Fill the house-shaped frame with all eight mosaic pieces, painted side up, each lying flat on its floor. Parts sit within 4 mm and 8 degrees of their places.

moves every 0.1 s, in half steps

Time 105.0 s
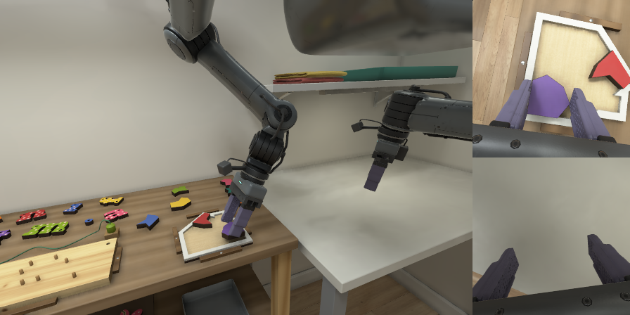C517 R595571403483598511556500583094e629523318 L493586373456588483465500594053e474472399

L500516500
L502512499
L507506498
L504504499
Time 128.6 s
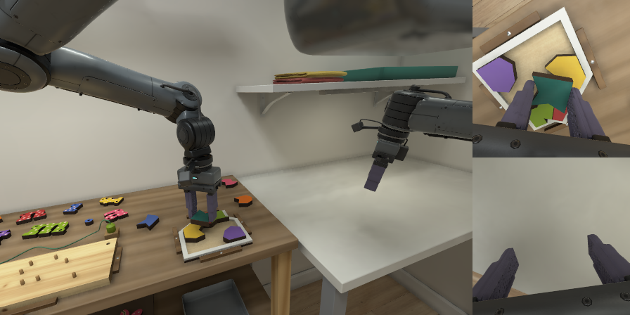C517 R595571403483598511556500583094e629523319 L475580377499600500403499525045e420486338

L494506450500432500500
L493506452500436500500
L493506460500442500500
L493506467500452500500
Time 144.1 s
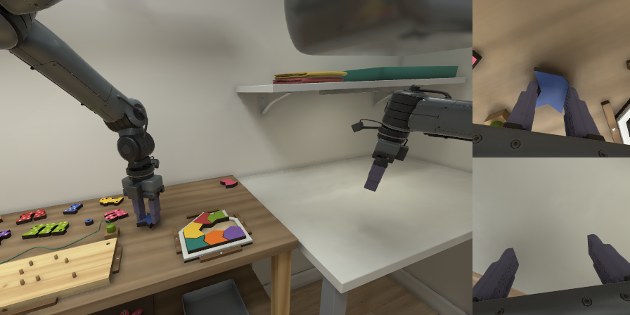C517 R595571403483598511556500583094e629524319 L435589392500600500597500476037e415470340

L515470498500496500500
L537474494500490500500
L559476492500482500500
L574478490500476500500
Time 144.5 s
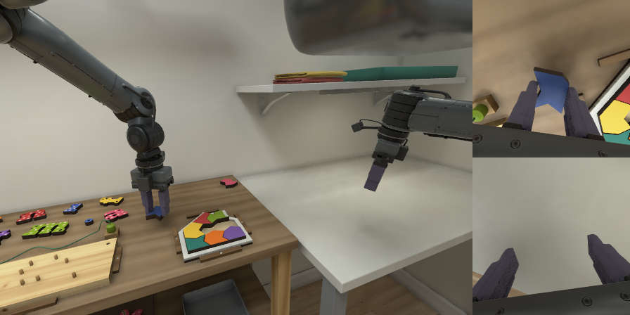C517 R595572403483598511557500583094e629524319 L444583391500600501599501486037e415469339

L580484490500476500500e506500523
L580488490498476499500e510508530
L580492490498476499500e512516531
L580496490500476500500e515516536
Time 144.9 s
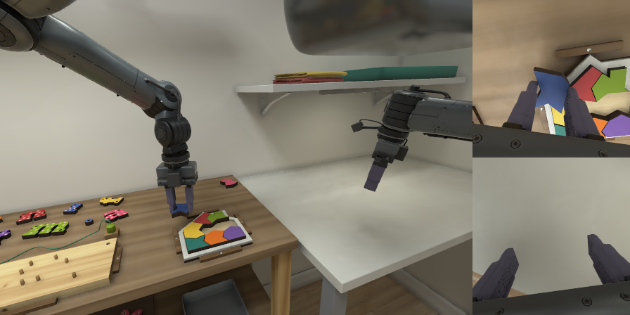C517 R595572403483598511557500583094e629523319 L462580388499600500600501505037e417471344

L580498490500476500500
L580500490500476500500
L580504490500476500500
L579506488501476498500
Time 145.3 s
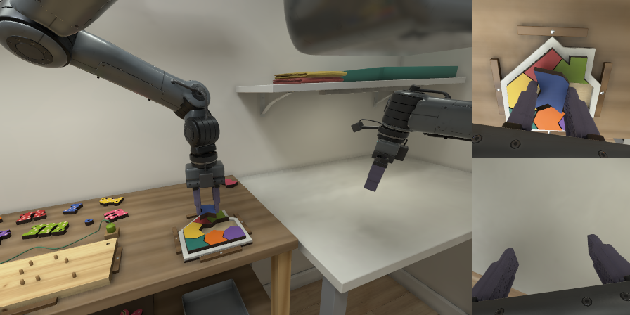C517 R595572403483598511557500583094e629523319 L480581386499600500597500523037e422476354

L570508489501478498500
L557508492500482500500
L539508495500488500500
L524508497500492500500
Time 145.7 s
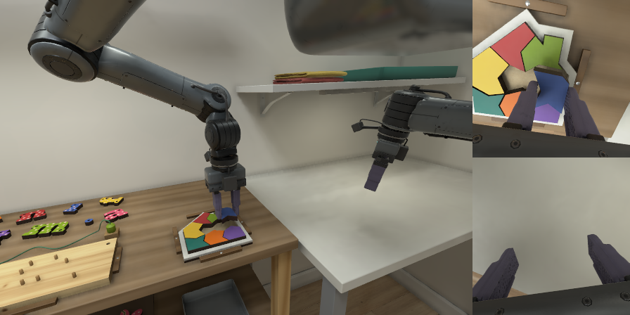C517 R595571403483598511556500583094e629523319 L491583384500600501594500535037e428482360

L509510498
L502512499
L500510500
hold
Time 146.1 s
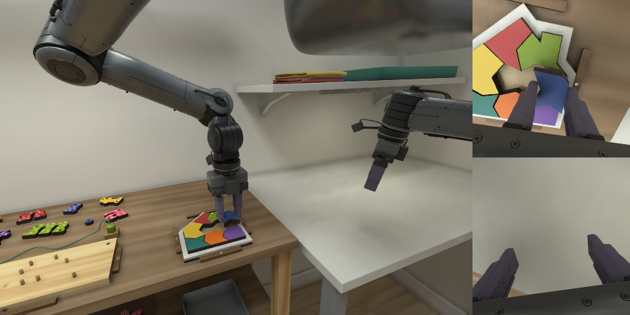C517 R595571403483598511557500583094e629523319 L492585384500600500593500536037e429484361

hold
L500498500
hold
L500502500498502499500
L500506500498504499500
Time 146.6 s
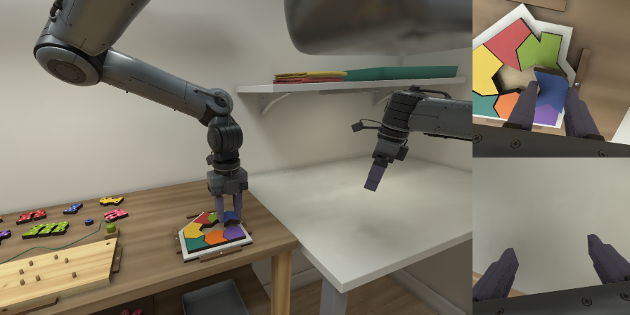C517 R595571403483598511557500583094e629523319 L492585384500600500594500535037e429484361

L502510501498502499500
L500512500
L500514500
L500516500
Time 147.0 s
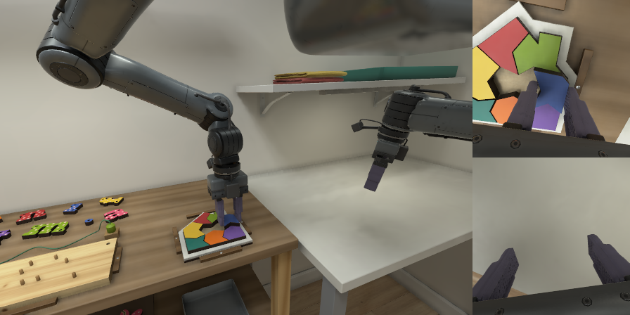C517 R595571403483598511557500583094e629523319 L492588384500600499594500534037e430485361

L500512500
L502506501
L502504501
hold
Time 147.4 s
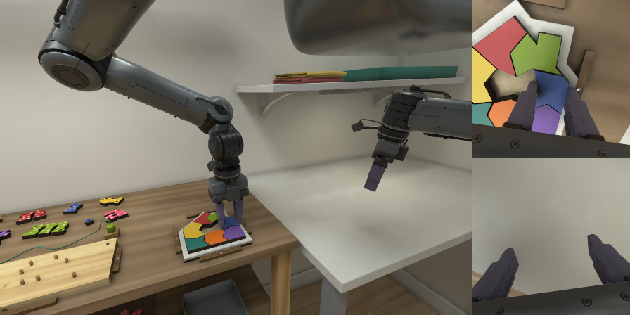C517 R595571403483598511556500583094e629523319 L492589384500600499594500534037e430486361

hold
L500500500
hold
hold
L500500500500500500510
L500500500500500500506
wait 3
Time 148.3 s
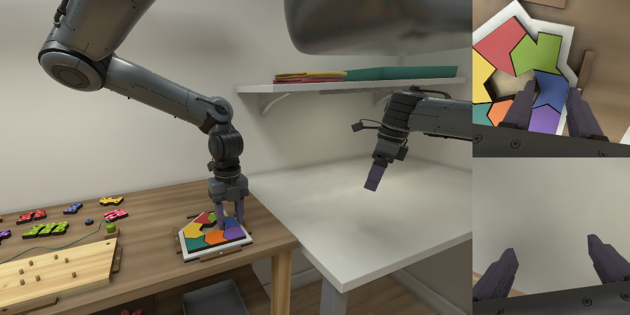C517 R595571403483598511557500583094e629523319 L492590384500600499594500534043e430486361

hold
L500492500
L500476500
L499466510500496500534
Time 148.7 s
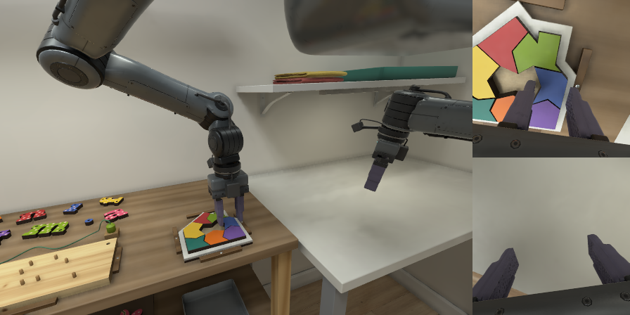C517 R595571403483598511556500583094e629523319 L492586384500600499594500534043e430485361

L495468526500486500500e500478515
L493474546500474500500
L491476566500462500500
L492478577500456500500
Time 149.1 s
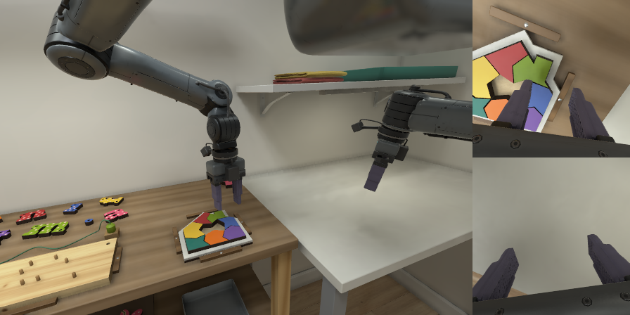C517 R595571403483598511556500583094e629524319 L491580396500600499583500555058e430481365

L490482578500454500500
L490488576499454502500
L490492576499456502500
L492494579500456500500
